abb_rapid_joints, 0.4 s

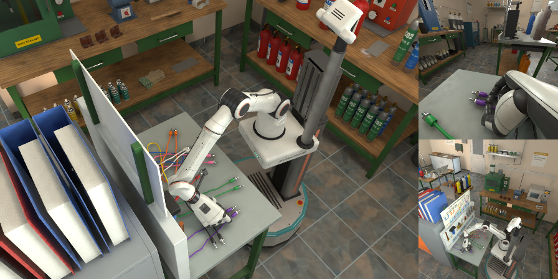R joints -20 50 86 17 90 -120, 455 316 1, -53 -10 -84, -19 98 0, 0, tips 25 56 154, 27 75 156, 9 64 89, -14 59 80, -31 59 73. Torso joints 540. Base. Camera 831 953 1409, -26 -58 -77, -92 39 1
MoveAbsJ [-20.3,50.2,85.6,17.2,89.9,-119.6], vmax, fine, tool0;
g_MoveTo 0.0;
Set_thumb [24.7,55.9,154.0];
Set_index [26.6,75.4,156.0];
Set_middle [9.4,63.5,89.4];
Set_ring [-14.3,59.2,80.5];
Set_little [-30.8,59.1,72.7];
Set_torso [540.1];
Set_base [0.0,0.0,0.0];

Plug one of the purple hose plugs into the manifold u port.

MoveAbsJ [-20.2,47.9,86.1,15.8,92.2,-118.3], vmax, fine, tool0;
Set_thumb [25.6,62.9,150.6];
Set_index [28.0,68.5,152.6];
Set_middle [9.4,64.0,88.1];
Set_ring [-14.4,62.0,78.1];
Set_little [-30.6,59.6,71.9];
Set_base [0.0,0.1,0.0];
